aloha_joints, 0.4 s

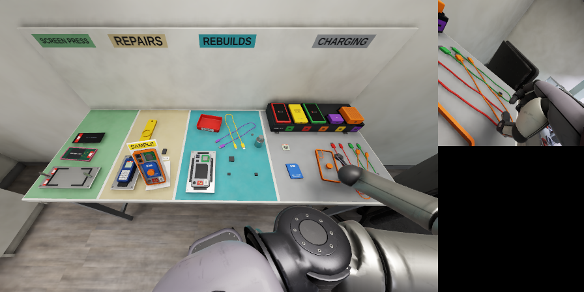R joints 68 124 69 110 24 69 -42, 124 -649 57, 4 -37 -93, -42 -85 32, 9, tips 14 24 91, 15 55 92, 5 36 62, -8 34 55. Torso joints 805. Base. Head -21 55. Camera 116 -28 628, 54 -20 -82, -35 -94 0
[1.195, 2.163, 1.204, 1.918, 0.427, 1.201, -0.725, 0.11, 0.014, 0.024, 0.091, 0.015, 0.055, 0.092, 0.005, 0.036, 0.062, -0.008, 0.034, 0.055, 0.805, 0.000, 0.000, 0.000, -0.362, 0.958]

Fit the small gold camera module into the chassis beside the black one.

[1.116, 2.049, 1.270, 1.297, 1.190, 0.693, -1.667, 0.11, 0.015, 0.024, 0.091, 0.015, 0.055, 0.092, 0.005, 0.036, 0.063, -0.008, 0.034, 0.055, 0.805, 0.000, 0.000, 0.000, -0.361, 0.958]
